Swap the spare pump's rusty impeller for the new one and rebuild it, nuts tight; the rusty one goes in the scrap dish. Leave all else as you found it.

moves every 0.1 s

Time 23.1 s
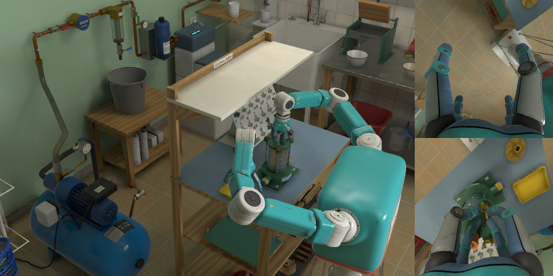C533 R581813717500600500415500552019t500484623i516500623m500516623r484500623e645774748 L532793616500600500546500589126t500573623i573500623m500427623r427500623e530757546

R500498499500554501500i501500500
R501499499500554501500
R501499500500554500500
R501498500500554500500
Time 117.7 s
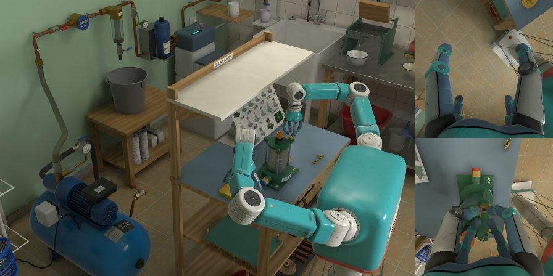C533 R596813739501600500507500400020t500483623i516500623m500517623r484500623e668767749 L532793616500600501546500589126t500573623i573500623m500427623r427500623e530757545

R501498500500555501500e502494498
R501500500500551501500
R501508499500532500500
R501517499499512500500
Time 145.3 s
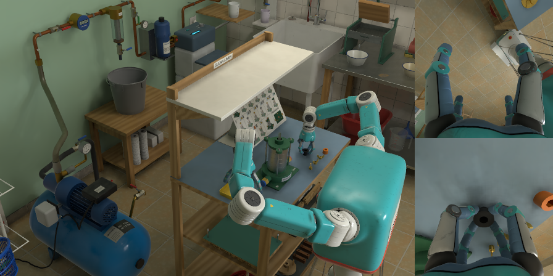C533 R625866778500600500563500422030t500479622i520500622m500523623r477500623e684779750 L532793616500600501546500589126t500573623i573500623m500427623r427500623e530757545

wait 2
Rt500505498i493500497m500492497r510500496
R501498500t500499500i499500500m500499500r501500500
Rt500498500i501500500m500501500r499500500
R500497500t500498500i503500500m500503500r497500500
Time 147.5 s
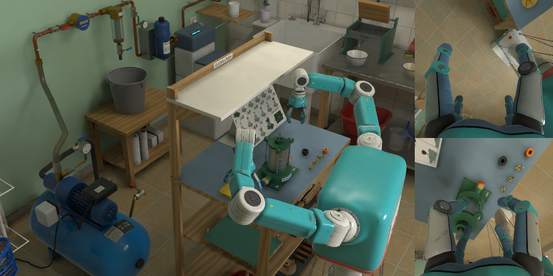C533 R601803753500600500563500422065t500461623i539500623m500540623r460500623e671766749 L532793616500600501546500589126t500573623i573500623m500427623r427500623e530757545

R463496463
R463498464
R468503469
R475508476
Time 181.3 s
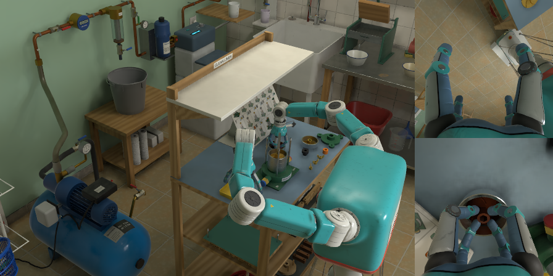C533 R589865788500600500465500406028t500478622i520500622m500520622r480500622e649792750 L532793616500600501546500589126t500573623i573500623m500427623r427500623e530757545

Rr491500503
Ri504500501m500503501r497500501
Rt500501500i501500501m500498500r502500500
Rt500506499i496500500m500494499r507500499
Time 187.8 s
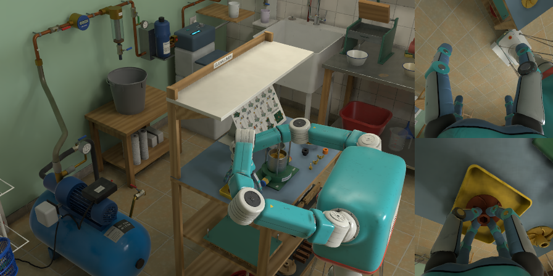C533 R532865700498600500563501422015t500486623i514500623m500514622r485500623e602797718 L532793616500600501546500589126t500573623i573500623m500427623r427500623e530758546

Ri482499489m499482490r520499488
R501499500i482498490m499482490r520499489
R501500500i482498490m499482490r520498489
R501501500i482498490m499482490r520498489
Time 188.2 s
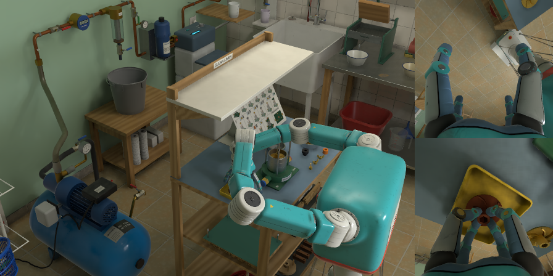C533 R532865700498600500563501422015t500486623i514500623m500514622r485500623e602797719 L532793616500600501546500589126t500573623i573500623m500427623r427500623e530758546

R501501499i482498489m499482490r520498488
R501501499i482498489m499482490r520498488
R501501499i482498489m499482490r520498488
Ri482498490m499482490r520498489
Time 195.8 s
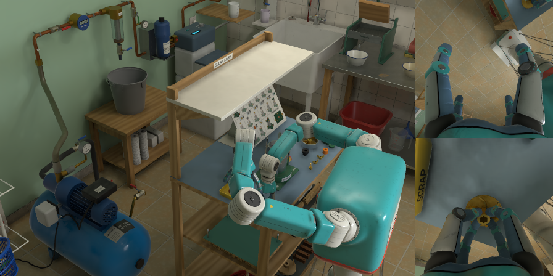C533 R565867676500600500563499422015t500487622i513500623m500516623r484500623e612796730 L532793616500600501546500589126t500573623i573500623m500427623r427500623e530758546

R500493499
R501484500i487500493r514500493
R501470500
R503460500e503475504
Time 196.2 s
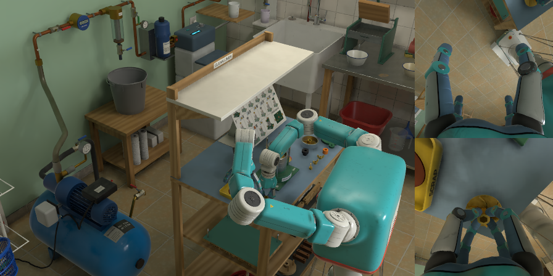C533 R565858676500600500563500422016t500487623i513500623m500516623r484500623e612792730 L532793616500600501546500589126t500573623i573500623m500427623r427500623e530758546

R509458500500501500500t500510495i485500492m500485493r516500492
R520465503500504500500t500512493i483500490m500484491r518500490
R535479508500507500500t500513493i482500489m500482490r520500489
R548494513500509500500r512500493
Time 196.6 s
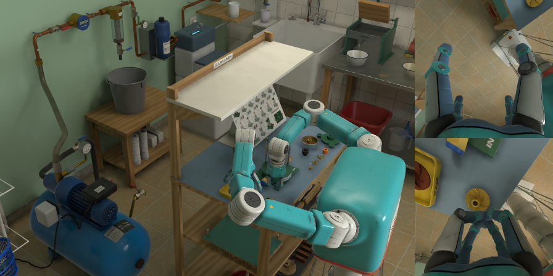C533 R576846679500600500557500418001t500493620i505500619m500507619r494500618e618783735 L532793616500600501546500589126t500573623i573500623m500427623r427500623e530758546

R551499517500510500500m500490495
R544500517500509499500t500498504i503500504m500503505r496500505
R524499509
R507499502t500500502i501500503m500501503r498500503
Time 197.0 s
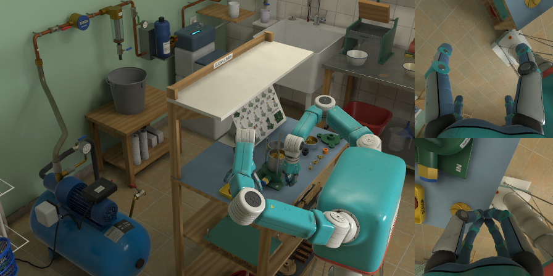C533 R590846685500600500549500413006t500491623i508500623m500510623r490500623e632782744 L532793616500600501546500589126t500573623i573500623m500427623r427500623e530758546

R500499499500500500500t500504500i497500501m500496501r503500501
Rt500505500i496500500m500495500r504500500
Rt500505500i495500500m500494500r504500500
R499494499t500491499i509500499m500508499r492500500
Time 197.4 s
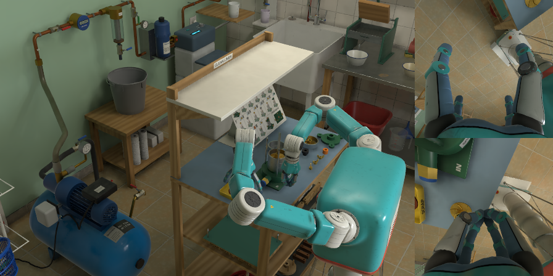C533 R590846685500600500548500413002t500493625i508500625m500508625r491500624e632782744 L532793616500600501546500589126t500573623i573500623m500427623r427500623e530758546

R496487498t500482499i518500499m500517498r483500499
R486485495t500483499
R470489490m500513500r488500500
R458494486
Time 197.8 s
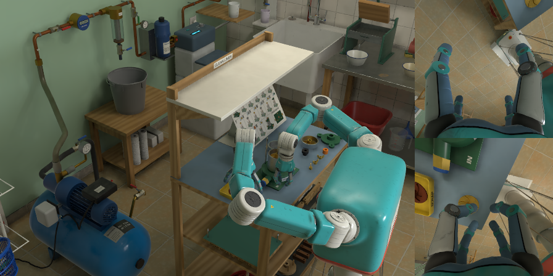C533 R581842682500600500549500413035t500475623i524500623m500524623r476500623e627780741 L532793616500600501546500589126t500573623i573500623m500427623r427500623e530758546

R455499485
R466509489m500501500
R482525494
R494532498
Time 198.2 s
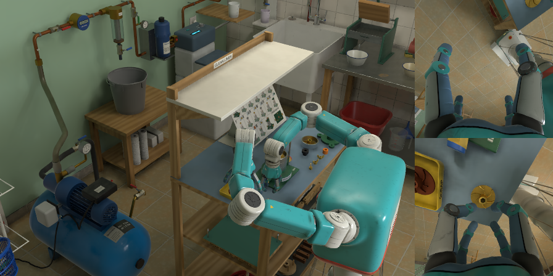C533 R568849678501600500549500413038t500475623i525500623m500526623r475500623e615784733 L532793616500600501546500589126t500573623i573500623m500427623r427500623e530758546

R499528500
R501517500
R501507499
hold
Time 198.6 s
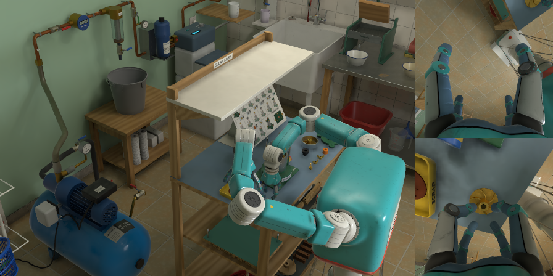C533 R568856678500600500549500413038t500475623i525500623m500526623r475500623e614789733 L532793616500600501546500589126t500573623i573500623m500427623r427500623e530758546

hold
hold
R501505500501499500500
R501513500501498500500
R501519500500498500500
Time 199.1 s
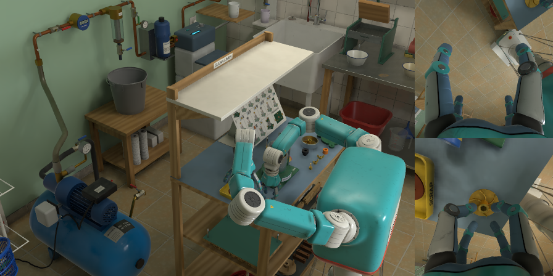C533 R568858678500600500550500413038t500475623i525500623m500526623r475500623e614791732 L532793616500600501546500589126t500573623i573500623m500427623r427500623e530758546

R501520501500498500500
R500516500
R501510499
R501504499
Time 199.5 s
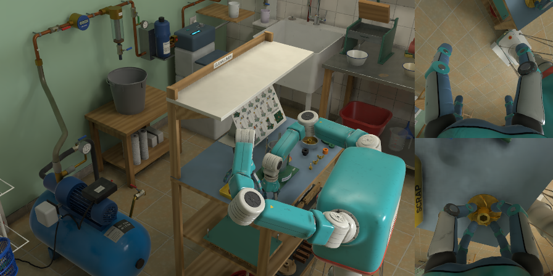C533 R568866678500600500552500414038t500475623i525500623m500526623r475500623e614795732 L532793616500600501546500589126t500573623i573500623m500427623r427500623e530758546

hold
hold
hold
Rt500506500i495500500m500495500r505500500
hold
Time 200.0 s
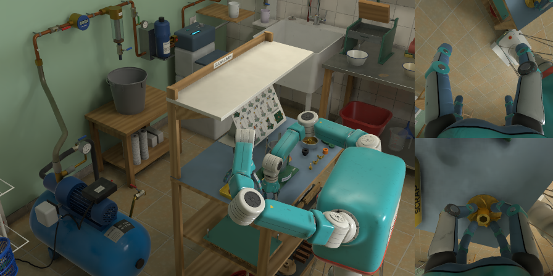C533 R568867678500600500551500414036t500476624i525500623m500525623r475500623e614796732 L532793616500600501546500589126t500573623i573500623m500427623r427500623e530758546

Rt500506500i494500500m500495500r505500500
Rt500506500i494500500m500495500r505500500
Rt500506500i494500500m500495500r505500500
Rt500506500i494500500m500495500r505500500
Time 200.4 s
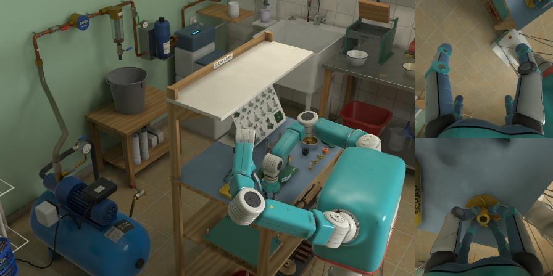C533 R568867678500600500551500414020t500484624i517500624m500518623r482500623e614796732 L532793616500600501546500589126t500573623i573500623m500427623r427500623e530758546

Rt500506500i494500500m500495500r505500500
Rt500500499i494500500m500495500r501500500
Rt500503498i498500499m500498499r502500499
Rt500508496i491500495m500491495r510500495
R500499500t500514493i484500490m500484491r517500491
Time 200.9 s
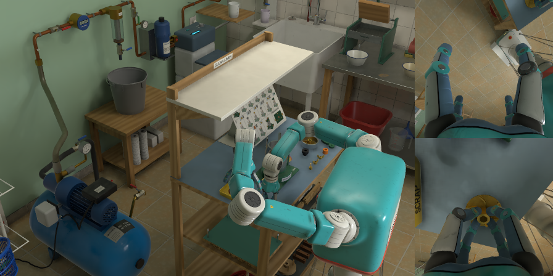C533 R568867678500600500551500414017t500486624i514500624m500516623r483500623e614796732 L532793616500600501546500589126t500573623i573500623m500427623r427500623e530758546

Rt500516492i480500488m500480489r521500488
hold
hold
R501489499r520500489
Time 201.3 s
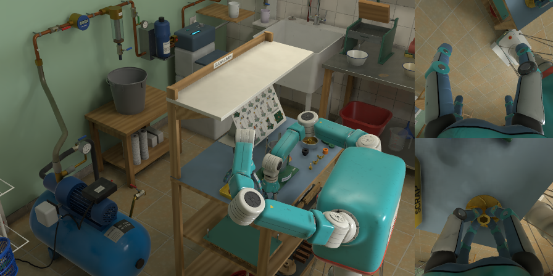C533 R568867678500600500551500414015t500487623i513500623m500515623r485500623e614796732 L532793616500600501546500589126t500573623i573500623m500427623r427500623e530758546

R501477499
R501462500e502476502
R505453500e504471503
R517460502500502500500e513477510
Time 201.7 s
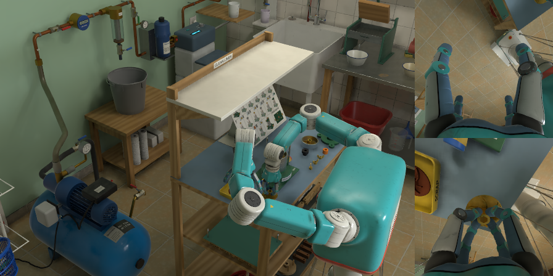C533 R570851678500600501551501414015t500487623i513500623m500515623r485500623e615787733 L532793616500600500546500589126t500573623i573500623m500427623r427500623e530758546

R532475506500505500500e522484516
R543487512500507500500
R549495516500509500500
R551499521500510500500
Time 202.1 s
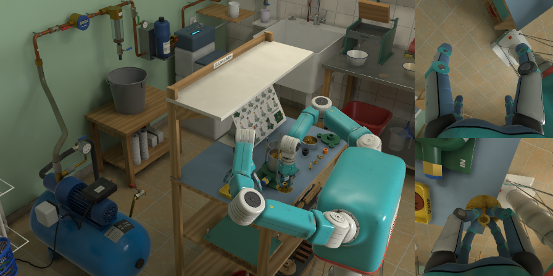C533 R588846685499600501541501409015t500487623i513500623m500515623r485500623e628782742 L532793616500600501546500589126t500573623i573500623m500427623r427500623e530758546

R548499526500509500500
R545499531500509499500
R542499535500509499500
R539498539500509499500
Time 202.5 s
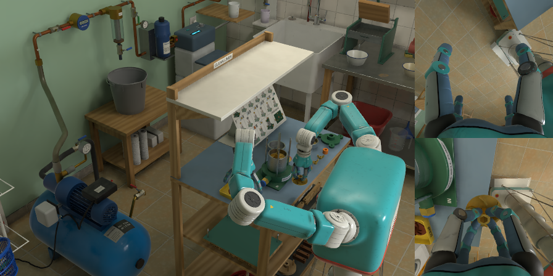C533 R607846699500600500528500404015t500487623i513500623m500515623r485500623e652779750 L532793616500600501546500589126t500573623i573500623m500427623r427500623e530758546

R536498541500509500500
R535498543500509500500
R534498543500509500500
R531498545501510499500
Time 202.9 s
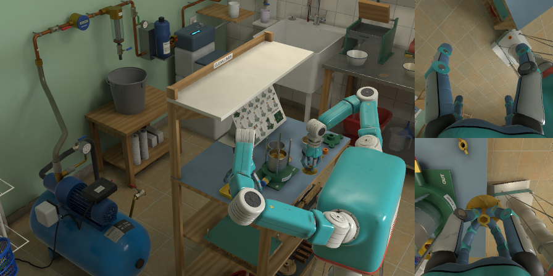C533 R621846719500600500514500401015t500487623i513500623m500515623r485500623e681773749 L532793616500600501546500589126t500573623i573500623m500427623r427500623e530758546

R526498548501510499500
R514498551500510500500
R503498553500511500500m499480489
R491498552501511500500
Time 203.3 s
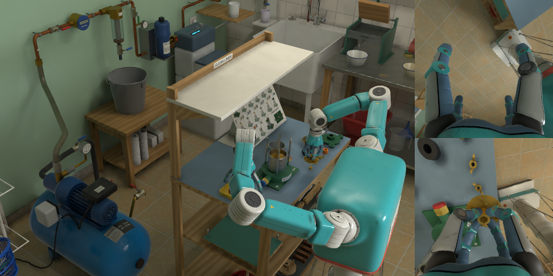C533 R624846742501600501498501400015t500487623i513500623m500515623r485500623e694770745 L532793616500600501546500589126t500573623i573500623m500427623r427500623e530758546

R481498549501510500500
R472498546500509500500e472508512
R468498544500509500500
R467497543501509500500
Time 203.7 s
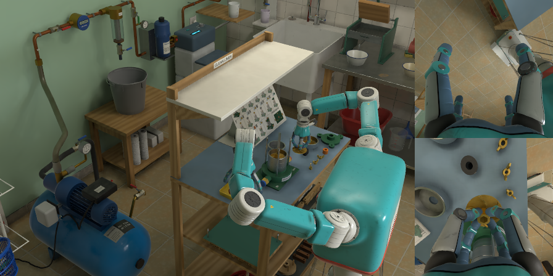C533 R611846761501600500484500401015t500487623i513500623m500515623r485500623e683773749 L532793616500600501546500589126t500573623i573500623m500427623r427500623e530758546

R467498543501509500500
R467497543501509501500
R467498542501509501500
R469500539501508500500
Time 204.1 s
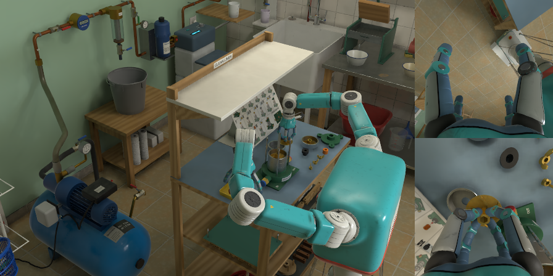C533 R596847780501600501471501404015t500487623i513500623m500515623r485500623e665780752 L532793616500600501546500589126t500573623i573500623m500427623r427500623e530758546

R473503535501508500500m499480488
R482508524m499480488
R491512511501502501500m499480488
R498509504m499481489
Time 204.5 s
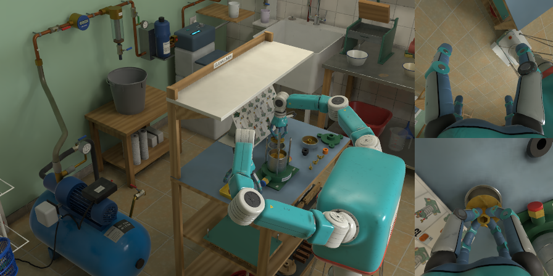C533 R589851788501600501465501406014t500487623i513500623m500515623r485500623e651786751 L532793616500600501546500589126t500573623i573500623m500427623r427500623e530758546

Rm499481489
Rm499481489
Rm499481489
R501499499m499481489
R501507499501501500500m499481489
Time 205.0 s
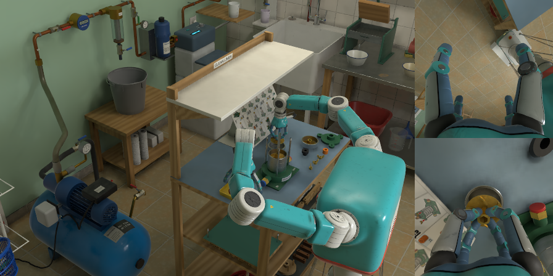C533 R589852788501600501465502406015t500487623i513500623m500515623r485500623e651786751 L532793616500600501546500589126t500573623i573500623m500427623r427500623e530758546

R500516499501502499500m498481489
R500524499m498481489
R500526499m498481489
R501520499m498481489
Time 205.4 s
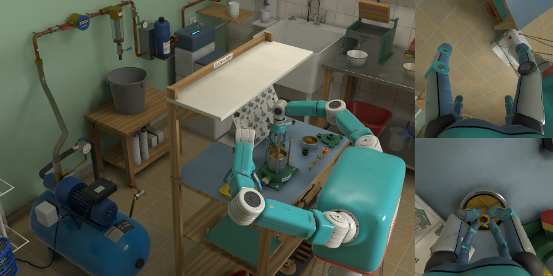C533 R589862788502600502464502407015t500487623i513500623m500515623r485500623e649791751 L532793616500600501546500589126t500573623i573500623m500427623r427500623e530758546

R501511499m498481489
R501503500m498481489
Rm498481489
Rm498481489
Rm498480489
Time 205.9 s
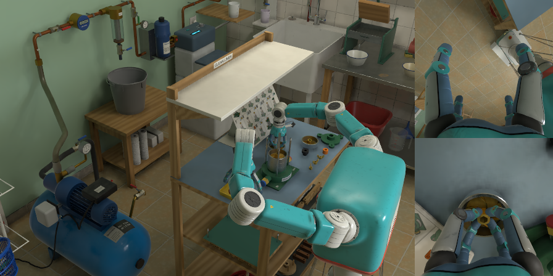C533 R589865788502600502464503407015t500487623i513500623m500515623r485500623e649793750 L532793616500600501546500589126t500573623i573500623m500427623r427500623e530758546

R501499499t500511494i486500492m499485492r515500492
R501498499t500504498i495500498m499495498r505500498
Rt500499500i501500500m500501500r499500500
R500497500t500498500i502500500m500502500r498500500
R500497500t500497500i503500500m500503500r497500500
R501492499t500496500i504500500m500504500r496500500
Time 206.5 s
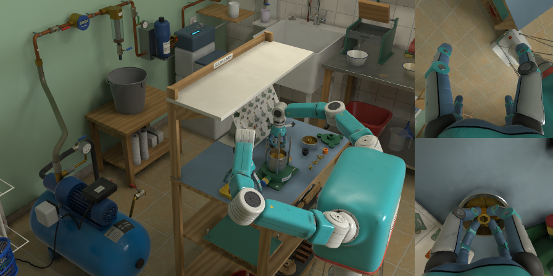C533 R589865788502600502464503407020t500484624i516500623m500518623r482500623e649793750 L532793616500600501546500589126t500573623i573500623m500427623r427500623e530758546

R501485499t500489500i510500500m500510500r491500500
R501477500m500507500r493500500
R502474500500500501500t500494499
R506479501498500504500
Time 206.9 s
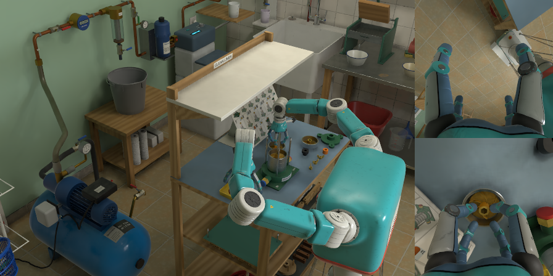C533 R589858788501600502464503407037t500475624i523500623m500525623r475500623e650789751 L532793616500600501546500589126t500573623i573500623m500427623r427500623e530758546

R512488504497500507500
R517495507496499509500
R519497507495499510500
R515498505496500508500
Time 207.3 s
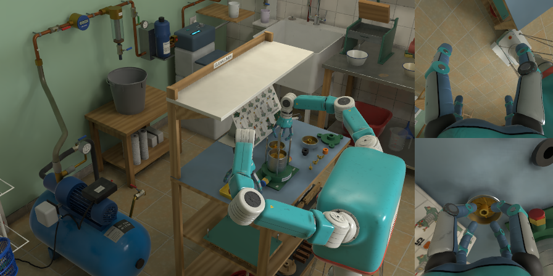C533 R594854790491600497464494407038t500474623i525500623m500526623r474500623e660787752 L532793616500600501546500589126t500573623i573500623m500427623r427500623e530758546

R510498504498500506500
R505499502
R502499500499500501500
hold
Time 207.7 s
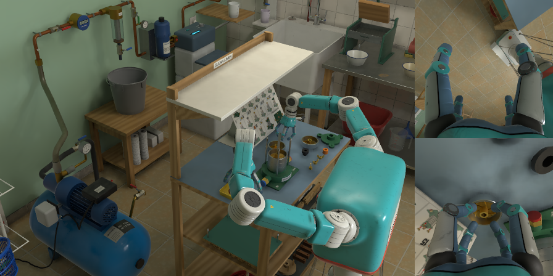C533 R597854792484598493465488407038t500474623i526500623m500526623r474500623e663787752 L532793616500600501546500589126t500573623i573500623m500427623r427500623e530758546

hold
R501498500t500496500i504500500m500504500r496500500
R501497500t500487500i513500500m500513500r487500500
Rt500479500i521500500m500521500r480500500
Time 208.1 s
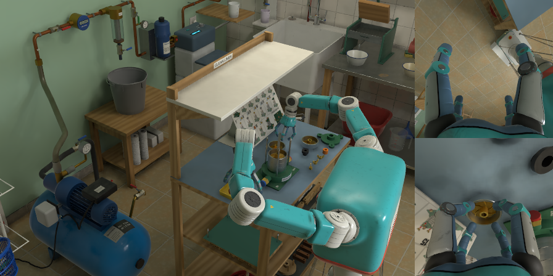C533 R597854792484598493465488407052t500467623i532500624m500532623r467500623e663787752 L532793616500600501546500589126t500573623i573500623m500427623r427500623e530758546

Rt500475500i526500500m500526500r474500500
Rt500474500i528500500m500528500r472500500
Rt500473500i528500499m500528499r471500499
Rt500473495i528500494m500528494r472500494
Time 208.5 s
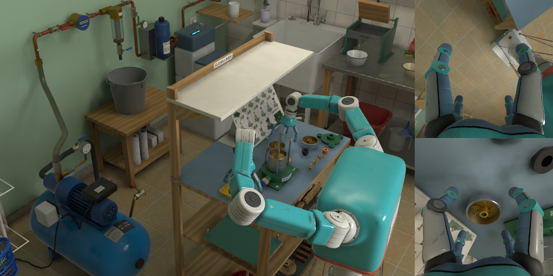C533 R597854792484598493465488407119t500433624i565500624m500565624r434500624e663787752 L532793616500600501546500589126t500573623i573500623m500427623r427500623e530758546

R500500499t500483495
R500507499t500490496m500511496
R501516500i505500498m500505498
R501524500
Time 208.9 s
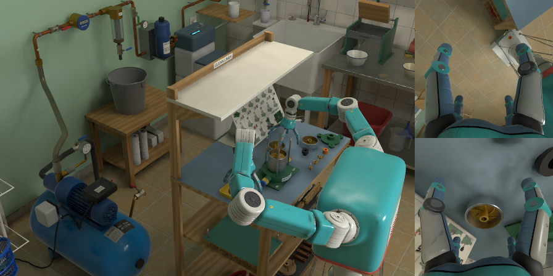C533 R597859792484598493465488407126t500419619i580500619m500580619r420500619e663789752 L532793616500600501546500589126t500573623i573500623m500427623r427500623e530758546

R500527499500499499500
R500521500t500501500r499500500
R500511500
R501504500
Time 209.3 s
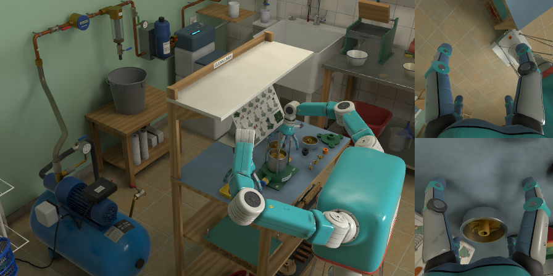C533 R597867792485599493466488407126t500420619i581500619m500581618r419500618e661794752 L532793616500600501546500589126t500573623i573500623m500427623r427500623e530758546

hold
hold
hold
Rt500509505i491500505m500492505r508500505
Rt500512505i487500505m500488505r512500505
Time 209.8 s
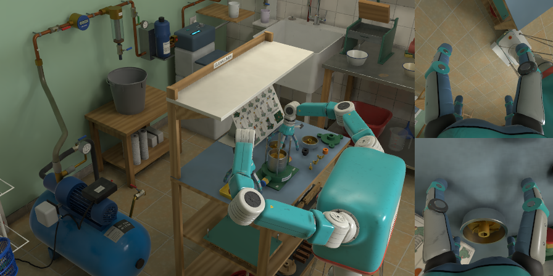C533 R597867792485599493466488407126t500424621i577500621m500578620r422500620e660794752 L532793616500600501546500589126t500573623i573500623m500427623r427500623e530758546

Rt500511503i487500504m500488504r512500504
Rt500507501i489500502m500488502r512500502
Ri488500500m500490500r513500500
Ri489500500m500501500r499500500
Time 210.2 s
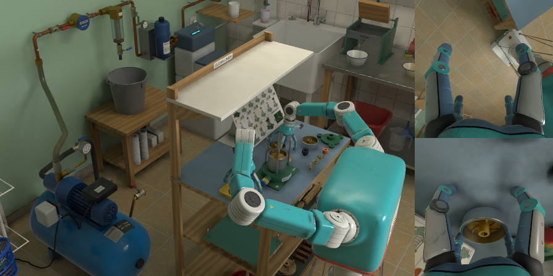C533 R597867792485599493466488407122t500433624i561500624m500568622r432500622e660794752 L532793616500600501546500589126t500573623i573500623m500427623r427500623e530758546

Rt500503500i490500500r498500501
R501498499t500509499i489500499
Rt500510500i489500500
Rt500509500i489500500
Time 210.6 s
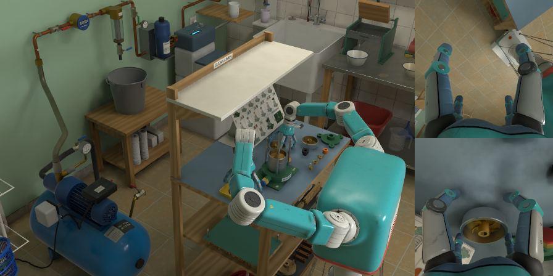C533 R597867792485599493466488407115t500442623i549500623m500571623r429500623e661794752 L532793616500600501546500589126t500573623i573500623m500427623r427500623e530758546

Rt500507500i488500500
Rt500505500i488500500
Rt500504500i488500500
Rt500504500i488500500
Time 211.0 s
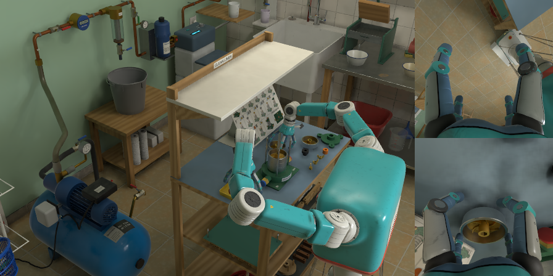C533 R597867792485599493466488407109t500448623i537500623m500570623r429500623e661794752 L532793616500600501546500589126t500573623i573500623m500427623r427500623e530758546

Rt500504500i488500500
Rt500504500i488500500
Rt500504500i487500500
Rt500504500i488500500
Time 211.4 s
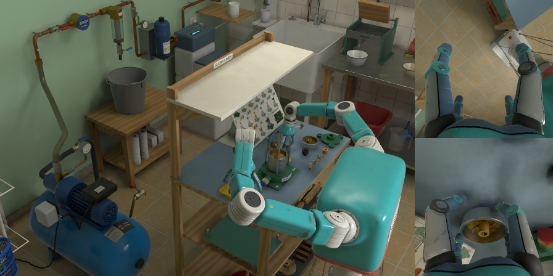C533 R597867792485599493466488407103t500454623i522500624m500571623r429500623e661794752 L532793616500600501546500589126t500573623i573500623m500427623r427500623e530758546

Rt500504500i494500500
Rt500504500i499500499
Rt500504500
Rt500503500
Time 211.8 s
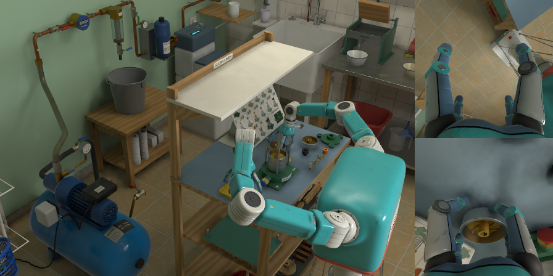C533 R597867792485599493466488407099t500459623i520500623m500570623r429500623e661794752 L532793616500600501546500589126t500573623i573500623m500427623r427500623e530758546

Rt500510500
Rt500511500
Rt500512500
Rt500513500
